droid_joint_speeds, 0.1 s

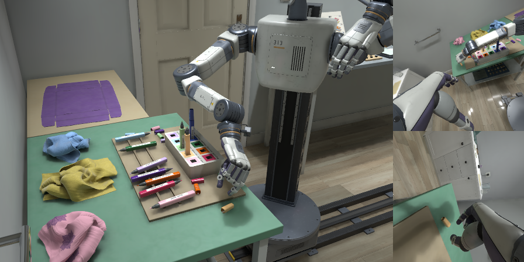R joints 72 18 -78 72 46 -48 -13, 729 -28 862, 50 -27 -82, 45 89 -2, 15, tips 15 25 124, 15 69 125, 6 43 74, -10 41 65, -21 39 60. L joints -9 125 36 118 132 -61 18, 412 212 1163, -19 -9 -98, -87 47 13, 96, tips 15 12 123, 21 -106 124, 4 -106 125, -13 -107 122, -28 -104 102. Torso joints 638. Base. Camera 1511 245 1456, -81 -38 -45, -42 91 0

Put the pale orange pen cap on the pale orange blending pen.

[-0.05, -0.20, 0.01, -0.42, 0.30, 0.21, -0.34, 0.85, 0.000, 0.000, 0.000, 0.000, 0.000, 0.000, 0.000, 0.000, 0.000, 0.000, 0.000, 0.000, 0.000, 0.000, 0.000, 0.00, 0.01, 0.00, 0.00, 0.00, 0.00, 0.00, 0.00, 0.000, 0.000, 0.000, 0.000, 0.000, 0.000, 0.000, 0.000, 0.000, 0.000, 0.000, 0.000, 0.000, 0.000, 0.000, 0.000, 0.000, 0.000, 0.00]
